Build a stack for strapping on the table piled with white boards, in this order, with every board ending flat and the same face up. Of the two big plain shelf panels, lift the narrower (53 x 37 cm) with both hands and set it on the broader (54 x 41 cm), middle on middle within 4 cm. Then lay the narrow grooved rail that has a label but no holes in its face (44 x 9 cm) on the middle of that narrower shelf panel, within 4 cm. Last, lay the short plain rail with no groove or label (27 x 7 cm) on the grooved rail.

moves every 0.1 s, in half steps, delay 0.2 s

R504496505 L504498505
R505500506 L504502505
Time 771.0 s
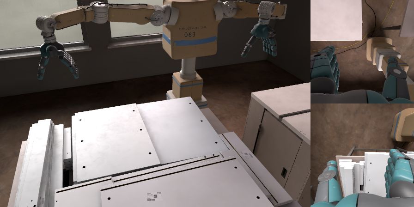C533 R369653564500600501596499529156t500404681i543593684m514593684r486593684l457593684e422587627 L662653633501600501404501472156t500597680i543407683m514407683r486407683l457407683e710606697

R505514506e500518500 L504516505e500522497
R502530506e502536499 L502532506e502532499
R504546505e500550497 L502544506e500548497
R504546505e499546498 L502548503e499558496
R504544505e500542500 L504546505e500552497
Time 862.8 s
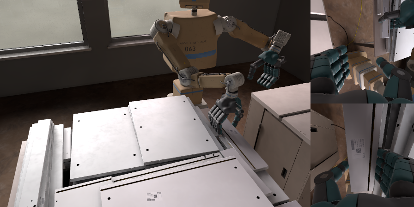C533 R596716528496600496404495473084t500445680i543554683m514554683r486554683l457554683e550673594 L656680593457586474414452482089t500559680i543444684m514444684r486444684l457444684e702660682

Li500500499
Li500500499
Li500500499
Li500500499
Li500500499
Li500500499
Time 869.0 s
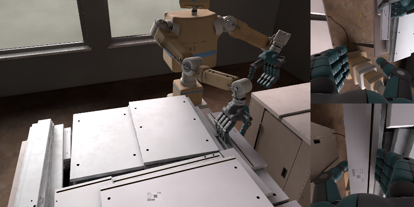C533 R602716509497600492404495473087t500442680i543554684m514554684r486554684l457554684e553651581 L656680593457586474414452482089t500559680i543444684m514444684r486444684l457444684e702659682

Rt500526497i500491500m500491500r500491500l500491500 Li500500499
Rt500524497 Li500500499
Rt500526496i500487499m500487499r500487499l500487499 Li500500499
Li500500499
Li500500499
R496494508 Li500500499
R499494511 Li500500499
R502492516 Li500500499
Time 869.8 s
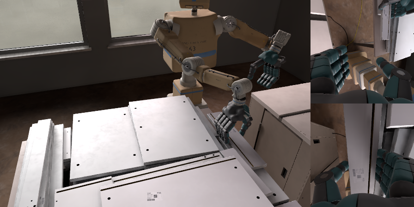C533 R602716509496600492404494473084t500445680i543555684m514555684r486555684l457555684e553651581 L656680593457586474414452482089t500559680i543444684m514444684r486444684l457444684e702659682

R503484520 Li500500499
R500476523 Li500500499
R498470520 Li500500499
R493468518 Li500500499
Li500500499
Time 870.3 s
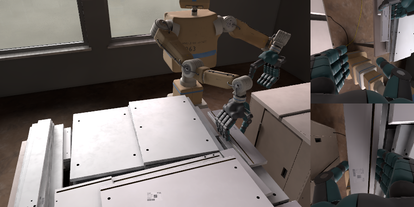C533 R603713513497600492404495473084t500445680i543555684m514555684r486555684l457555684e553656583 L656680593457586474414452482089t500559680i543444684m514444684r486444684l457444684e703659682

Li500500499
Li500500499
Li500500499
R495492504 Li500500499
Li500500499
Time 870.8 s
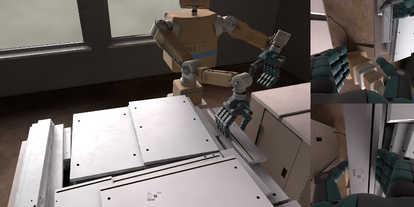C533 R603711513497600492404495473084t500445680i543555684m514555684r486555684l457555684e553656584 L656680593457586474414452482089t500559680i543444684m514444684r486444684l457444684e702659682

R495492504 Li500500499
Li500500499
R497492502 Li500500499
Li500500499
Li500500499
Li500500499
R495488504 L497492502i500500499
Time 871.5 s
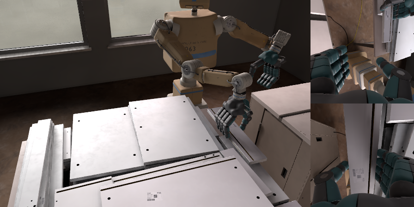C533 R603711513497600492404495473084t500445680i543555684m514555684r486555684l457555684e553656583 L656680593457586474414452482089t500559680i543444684m514444684r486444684l457444684e703659682

R495478504e504470495 L497482502i500500499e491498489
R495464504e505452496 L498468504i500500499e491486489
R496450505e505438496 L498454504i500500499e491474489
R496444505e505434496 L498446504i500500499e492468486
R496444505e505434494 L498448501i500500499e492470486
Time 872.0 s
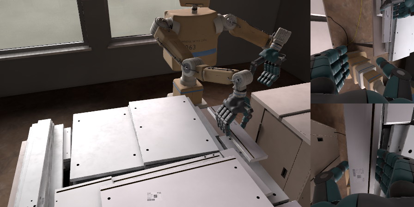C533 R603705513497600492404495473084t500445680i543555684m514555684r486555684l457555684e553650583 L655675593457586474414452482089t500559680i543444684m514444684r486444684l457444684e702654682

R495452504e504436495 L498454501i500500499e492474486
R497454502e505438496 L498456501i500500499e490476487
R498456504e505440496 L497458502i500500499e490476487
R496456505e505442496 L497458502i500500499e491476489
R495458506e505442496 L498460504i500500499e491478489
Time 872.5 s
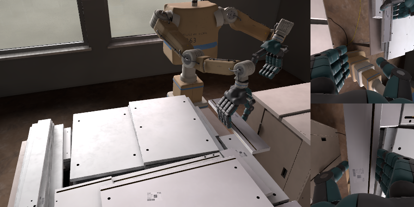C533 R603693513497600492404495473084t500445680i543555684m514555684r486555684l457555684e553638584 L656663593457586474414452482089t500559680i543444684m514444684r486444684l457444684e702644681

R495456504e505440496 L500460503i500500499e491476489
R495456504e505440496 L497460502i500500499e490478487
R496454505e505440496 L497458502i500500499e490476487
R496456505e505440496 L497458502i500500499e491474489
R496456505e506440495 L498460504i500500499e491474489
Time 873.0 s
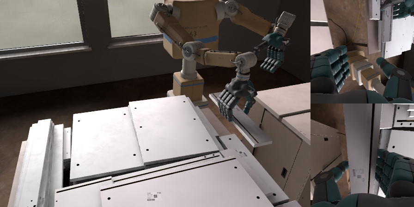C533 R603683513497600492404495473084t500445680i543555684m514555684r486555684l457555684e553627584 L655652593457586474414452482089t500559680i543444684m514444684r486444684l457444684e701634681

R496460505e505442496 L498464504i500500499e490478490
R495470506e505444496 L498472501i500500499e485484491
R495484506 Li500500499
Li500500499
Li500500499
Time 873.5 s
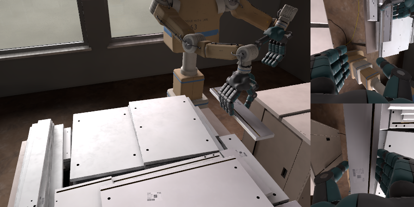C533 R603675513497600492404495473084t500445680i543555684m514555684r486555684l457555684e553617584 L656645593457586474414452482089t500559680i543444684m514444684r486444684l457444684e700627681

Li500500499
Li500500499
R489494506 L496494505i500500499
R466504511 Li500500499
R437516516 Li500500499
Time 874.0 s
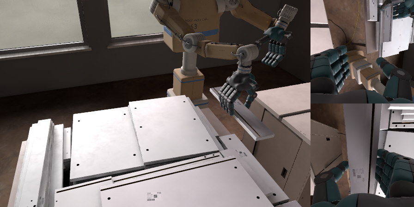C533 R603676513497600492404495473084t500445680i543555684m514555684r486555684l457555684e553618584 L656646593457586474414452482089t500559680i543444684m514444684r486444684l457444684e700627681

R412526520 Li500500499
R399528523 Li500500499
R394528524500502500500 Li500500499
R396526525 Li500500499
R396526525501502502500 Li500500499
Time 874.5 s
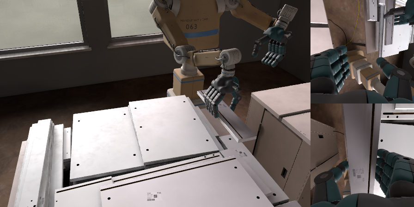C533 R581683518498600491404495474084t500445680i543555684m514555684r486555684l457555684e539641591 L655645593457586474414452482089t500559680i543444684m514444684r486444684l457444684e700627681

R394526524501502502500 Li500500499
R394526524501504502500 Li500500499
R396526523 Li500500499
R396526523 Li500500499
R394524524500502500500 Li500500499
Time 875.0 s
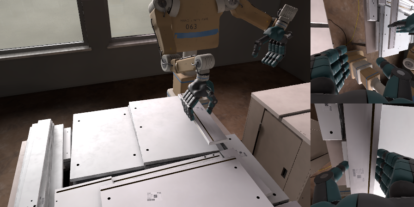C533 R553692524497600492403495476084t500445680i543555684m514555684r486555684l457555684e520655599 L655645593457586474414452482089t500559680i543444684m514444684r486444684l457444684e700627681

R396524523500504500500 Li500500499
R400526522 Li500500499
R414526519 Li500500499
R429524517 Li500500499
R450522511 Li500500499
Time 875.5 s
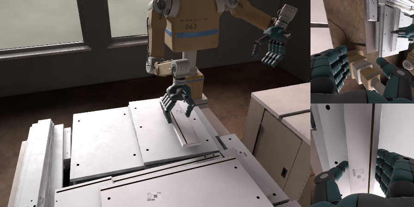C533 R527700529497600492403496478084t500445680i543555684m514555684r486555684l457555684e497661607 L655645593457586474414452482089t500559680i543444684m514444684r486444684l457444684e700627682

R466520509 Li500500499
R482516506 Li500500499
R490510503 Li500500499
R497502502 Li500500499
Li500500499
